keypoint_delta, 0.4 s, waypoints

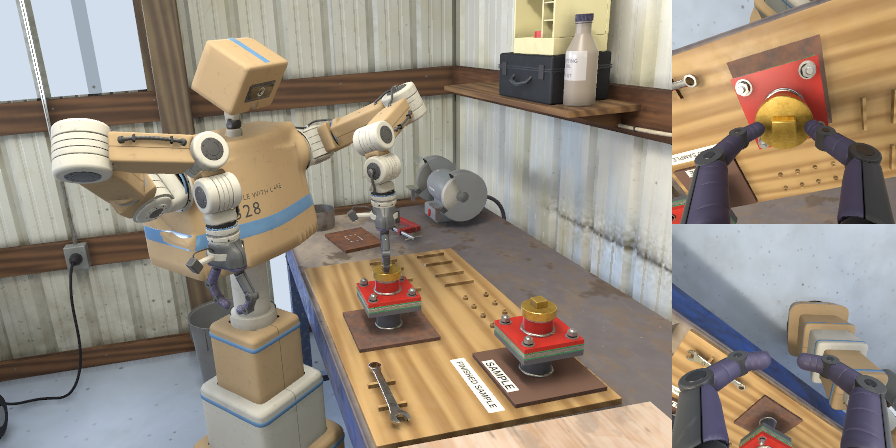R -228 498 1010, 0 100 0, -78 0 63, 24, tips 0 -21 130, 0 20 130. L 85 548 1329, -1 100 0, 3 0 100, 42, tips 0 30 146, 0 -29 147. Base. Camera 740, -2 32 95, 100 7 0

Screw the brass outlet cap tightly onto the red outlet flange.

R500500500503500498496500503t500500500i500500500 L500500500500500491500500509t500496500i500505500 B500500500
